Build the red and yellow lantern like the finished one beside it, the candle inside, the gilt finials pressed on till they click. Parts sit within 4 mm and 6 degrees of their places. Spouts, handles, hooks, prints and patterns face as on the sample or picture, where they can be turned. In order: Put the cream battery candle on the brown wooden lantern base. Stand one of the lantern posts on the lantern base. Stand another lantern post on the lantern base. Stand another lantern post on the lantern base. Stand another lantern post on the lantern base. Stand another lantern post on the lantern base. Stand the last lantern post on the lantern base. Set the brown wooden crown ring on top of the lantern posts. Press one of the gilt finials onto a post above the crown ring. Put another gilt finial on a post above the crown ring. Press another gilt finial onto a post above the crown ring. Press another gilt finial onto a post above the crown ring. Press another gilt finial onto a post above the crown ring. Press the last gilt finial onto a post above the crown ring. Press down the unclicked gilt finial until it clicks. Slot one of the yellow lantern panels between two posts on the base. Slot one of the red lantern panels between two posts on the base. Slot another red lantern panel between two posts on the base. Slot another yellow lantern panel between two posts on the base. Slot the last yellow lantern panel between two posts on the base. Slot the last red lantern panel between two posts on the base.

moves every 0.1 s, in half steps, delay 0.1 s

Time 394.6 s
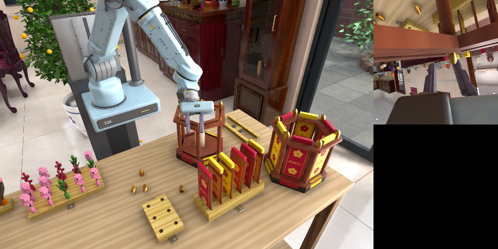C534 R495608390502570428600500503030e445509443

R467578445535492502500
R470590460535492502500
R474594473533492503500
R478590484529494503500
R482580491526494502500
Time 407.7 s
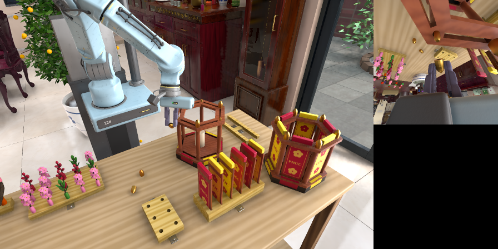C534 R483603410489591460596500474015e424505435

R545462564467512511500e578484563
R546466566468512512500e581494559
R546472571466514513500e584506557
R546480571466514513500e589516557
R548486574467512515500e593524560
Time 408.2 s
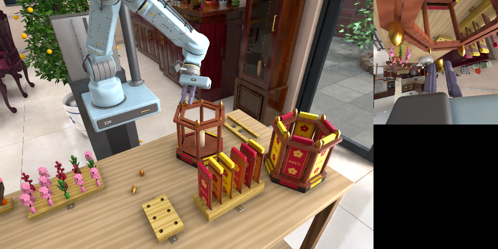C534 R495594428474572436592500462015e447505451

R545498576469512514500
R541508573469512514500
R538518568470510516500
R530526557474510516500
R516526535482508509500
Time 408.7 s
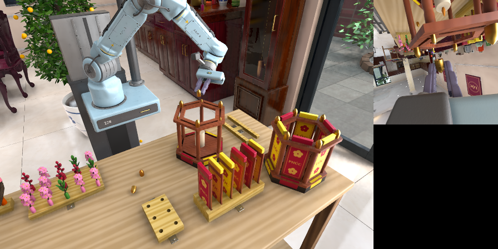C534 R506597447458547423588500452015e471516468

R509522518489504506500
R504512507495502503500
hold
hold
R499506498
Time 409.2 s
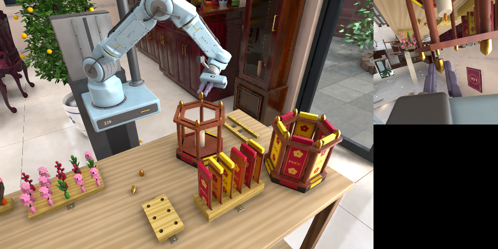C534 R507599449455542421587500450015e475520472

R500510500503500501500
R500512500
R500514500
R500516500
R500518500
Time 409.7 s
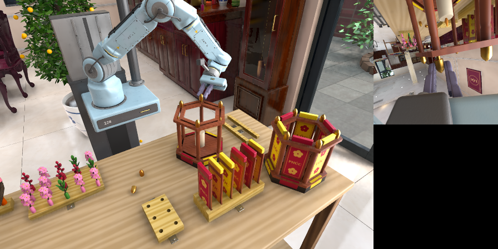C534 R507603449455543422587500450015e477522471

R500522500e511518490
R500528500500500500500e513522486
R499532498
hold
hold
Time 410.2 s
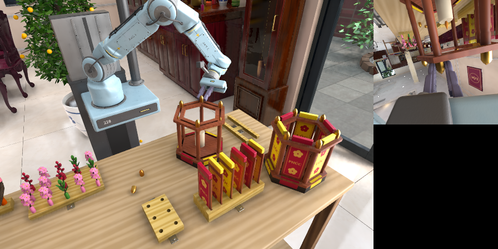C534 R507605450455540420587498450016e479525470

hold
R499514498
R499504498507500501510
R498502496507500501508
R497502499
hold
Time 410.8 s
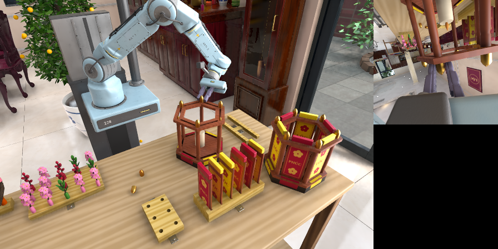C534 R507605449455542421587500450023e478524470

hold
R498496501500500500500
R496488502
R496466502
R497448499500500500507
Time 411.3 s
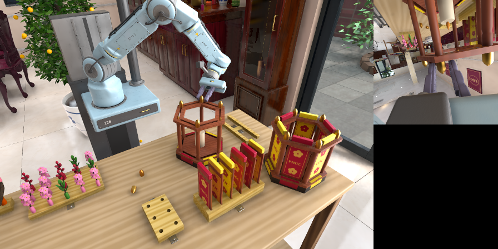C534 R506603450455542422587500450023e476521470

R484456486504506498500
R464478471507514496500
R446492454510522493500e458478445
R433498445512528489500
R421502436514532488500
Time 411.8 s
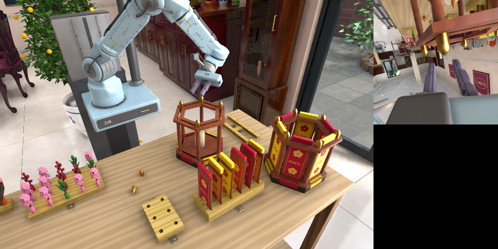C534 R497595442448549430580500440030e465513461

R419508436514532488500
R421514440513532486500
R420522438512532485500e434492435
R424530441510532485500e437500436
R424540443510532485500e440506439
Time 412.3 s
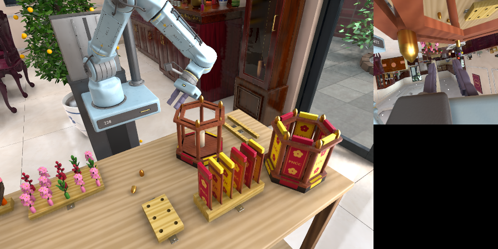C534 R475599425437564456558500418030e447510444

R429550447509532484500e445514439
R434560451507532483500e448522435
R444572455507530483500
R455580458507530483500
R464590458504532482500
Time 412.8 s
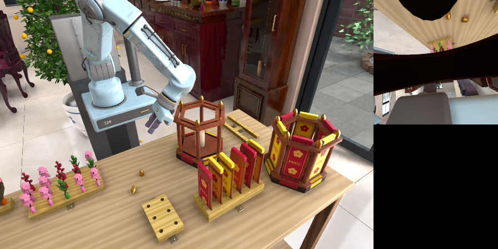C534 R457616411438576480531500405030e434517426

R474592459502532483500
R484586461502530483500e469564437
R491574466501526484500e470560448
R495556478501518488500
R500536491501510493500
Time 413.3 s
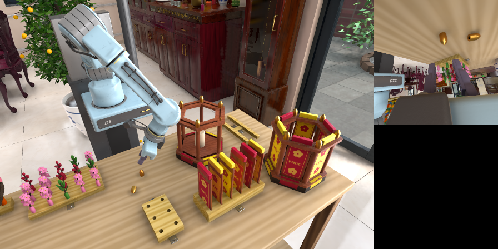C534 R452638401448585498503500400030e427533411

R501516497
hold
R500500500
hold
R500504500
R499520498
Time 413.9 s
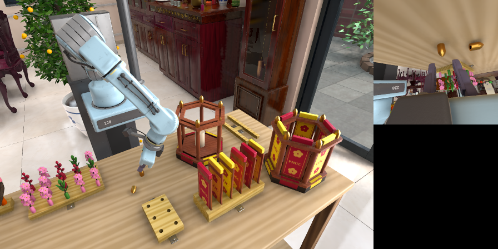C534 R452642401450586500501500400030e426535410

R498536496500502500493
R500538496
R501532497
R500520496
R499510494
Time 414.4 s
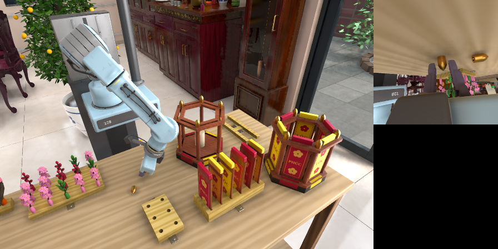C534 R452650400450586500500500400023e428541408

hold
hold
R500498500500498500476
hold
R500500500
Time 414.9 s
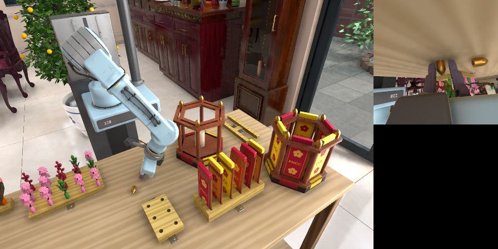C534 R452651399450586500501500400017e429541408

hold
hold
hold
R500498500
R500486500
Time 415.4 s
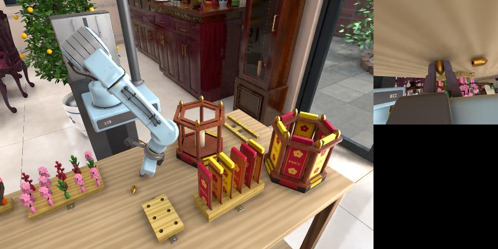C534 R452650399450586500501500400015e429541408

R501472502500502500500e489480506
R505458504500510500500e486474507
R513450507500516500500e490472512
R524436515500524500500
R532424522500532500500
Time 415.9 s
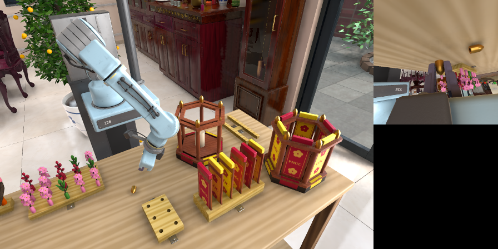C534 R454640400450586504492500400015e426534411

R541416526500534500500
R544416527503534501500
R546414528503536501500e500464525
R544418529500536500500e499468523
R549420528500536500500
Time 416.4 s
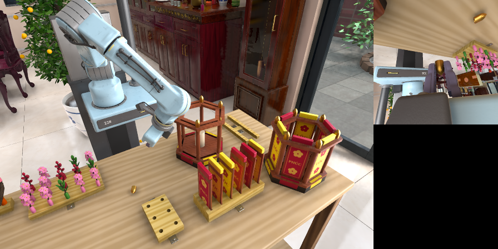C534 R465617408454587520459500409015e427523418

R554424533500534500500
R559432534500534500500
R564442536502534499500
R564466536503530501500
R555492532501524502500e524514499
